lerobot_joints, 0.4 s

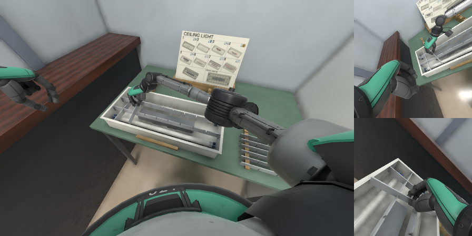R joints 65 1 -70 42 84 -45 -39, 593 107 107, 5 11 -99, 42 90 12, 0, tips 15 42 124, 28 52 125, 6 54 125, -10 43 56, -22 42 50. L joints 13 66 12 126 75 -87 11, 408 309 340, 0 0 -100, -94 35 0, 18, tips 15 -30 124, 24 -63 125, 6 -64 125, -10 -40 66, -21 -40 59. Torso joints 363. Base. Head -12 51. Camera 86 -15 593, 59 -13 -79, -20 -98 1
{"right_j1.pos": 65.0, "right_j2.pos": 0.7, "right_j3.pos": -69.7, "right_j4.pos": 41.8, "right_j5.pos": 84.4, "right_j6.pos": -44.8, "right_j7.pos": -39.4, "right_grip.pos": 0, "right_thumb_x.pos": 14.5, "right_thumb_y.pos": 42.0, "right_thumb_z.pos": 124.0, "right_index_x.pos": 27.6, "right_index_y.pos": 52.1, "right_index_z.pos": 124.6, "right_middle_x.pos": 5.8, "right_middle_y.pos": 54.0, "right_middle_z.pos": 125.2, "right_ring_x.pos": -9.8, "right_ring_y.pos": 43.0, "right_ring_z.pos": 55.7, "right_little_x.pos": -21.7, "right_little_y.pos": 41.9, "right_little_z.pos": 50.5, "left_j1.pos": 13.0, "left_j2.pos": 65.7, "left_j3.pos": 11.9, "left_j4.pos": 126.2, "left_j5.pos": 74.8, "left_j6.pos": -86.8, "left_j7.pos": 11.4, "left_grip.pos": 19, "left_thumb_x.pos": 15.2, "left_thumb_y.pos": -30.4, "left_thumb_z.pos": 124.5, "left_index_x.pos": 24.0, "left_index_y.pos": -63.3, "left_index_z.pos": 125.3, "left_middle_x.pos": 5.9, "left_middle_y.pos": -63.8, "left_middle_z.pos": 125.3, "left_ring_x.pos": -10.1, "left_ring_y.pos": -40.0, "left_ring_z.pos": 66.2, "left_little_x.pos": -21.2, "left_little_y.pos": -39.5, "left_little_z.pos": 59.4, "t1.pos": 363.0, "forward.pos": 0.0, "left.pos": 0.0, "turn_left.pos": 0.0, "pan.pos": -11.8, "tilt.pos": 51.0}

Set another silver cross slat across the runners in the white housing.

{"right_j1.pos": 64.9, "right_j2.pos": 0.5, "right_j3.pos": -70.3, "right_j4.pos": 41.8, "right_j5.pos": 83.3, "right_j6.pos": -44.4, "right_j7.pos": -36.8, "right_grip.pos": 0, "right_thumb_x.pos": 19.0, "right_thumb_y.pos": 81.6, "right_thumb_z.pos": 99.8, "right_index_x.pos": 20.0, "right_index_y.pos": 37.3, "right_index_z.pos": 117.1, "right_middle_x.pos": 4.7, "right_middle_y.pos": 32.0, "right_middle_z.pos": 110.1, "right_ring_x.pos": -9.9, "right_ring_y.pos": 43.2, "right_ring_z.pos": 55.5, "right_little_x.pos": -21.4, "right_little_y.pos": 42.0, "right_little_z.pos": 50.5, "left_j1.pos": 13.1, "left_j2.pos": 65.8, "left_j3.pos": 11.8, "left_j4.pos": 126.2, "left_j5.pos": 74.8, "left_j6.pos": -86.8, "left_j7.pos": 11.4, "left_grip.pos": 19, "left_thumb_x.pos": 15.2, "left_thumb_y.pos": -29.7, "left_thumb_z.pos": 124.7, "left_index_x.pos": 24.0, "left_index_y.pos": -63.5, "left_index_z.pos": 125.3, "left_middle_x.pos": 5.9, "left_middle_y.pos": -63.8, "left_middle_z.pos": 125.2, "left_ring_x.pos": -10.2, "left_ring_y.pos": -40.2, "left_ring_z.pos": 65.6, "left_little_x.pos": -20.9, "left_little_y.pos": -39.6, "left_little_z.pos": 59.5, "t1.pos": 363.1, "forward.pos": 0.0, "left.pos": 0.0, "turn_left.pos": 0.0, "pan.pos": -11.9, "tilt.pos": 51.0}
